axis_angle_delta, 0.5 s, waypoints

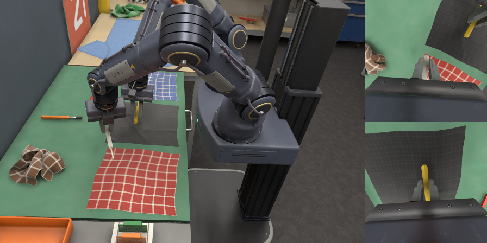R 403 4 792, 5 0 -100, 100 0 5, 13. L 481 154 840, 10 -24 -97, -95 -32 -2, 13. Base. Camera 294 875 1443, -6 -79 -61, -100 2 7

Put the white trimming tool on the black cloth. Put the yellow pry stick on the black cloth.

right position: -1.1 0.8 -3.1; rotation: 0.62 0.73 0.28 0.2; gripper: 0.0
left position: -5.9 -0.1 -0.6; rotation: 0.00 0.00 -1.00 18.1; gripper: 0.0
base: 0.0 0.0 0.0
